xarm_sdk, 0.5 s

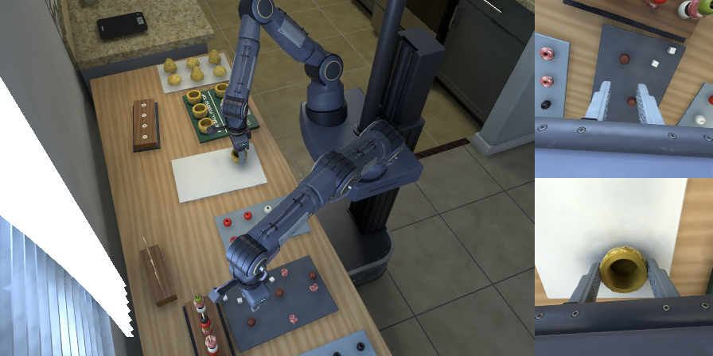R 439 -75 38, 0 0 -100, 0 -100 0, 57. L 599 507 166, 0 0 -100, 19 -98 0, 33. Base. Camera 716 932 1191, -22 -59 -78, -93 36 0
right.set_servo_cartesian([439.5, -75.4, 38.0, 179.9, 0.0, -0.3])
right.set_gripper_position(443)
left.set_servo_cartesian([599.2, 507.1, 166.1, -179.9, 0.0, 11.1])
left.set_gripper_position(255)
base.move(0.0, 0.0, 0.0)

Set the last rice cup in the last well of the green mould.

right.set_servo_cartesian([438.5, -77.1, 51.4, 180.0, -0.1, -0.3])
right.set_gripper_position(418)
left.set_servo_cartesian([599.2, 506.7, 159.8, -179.9, 0.0, 11.1])
